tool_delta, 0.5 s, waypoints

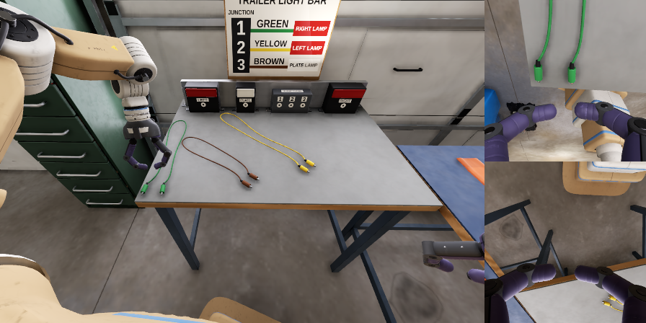R 298 301 81, 6 99 16, -94 0 35, 19, tips 0 -18 130, 0 18 130. L -269 424 385, 5 92 -39, 99 0 12, 18, tips 0 18 130, 0 -17 130. Base. Head 21 45. Camera 509, 0 71 70, 100 0 0

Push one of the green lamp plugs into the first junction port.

R500499500500500500501t500500500i500500500 L501500503503500506501t500500500i500499500 B500500500
